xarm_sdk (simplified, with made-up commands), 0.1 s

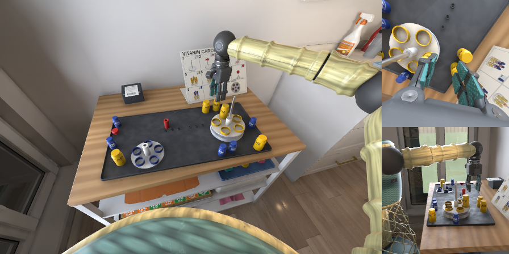R 778 80 951, -1 -1 -100, 77 64 -2, 46. Camera 128 23 1372, 67 20 -71, 29 -96 0
arm.set_servo_cartesian([777.7, 79.8, 950.9, -179.0, -0.1, 129.5])
arm.set_gripper_position(351)

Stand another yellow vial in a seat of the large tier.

arm.set_servo_cartesian([795.4, 111.6, 935.7, -180.0, 0.2, 123.9])
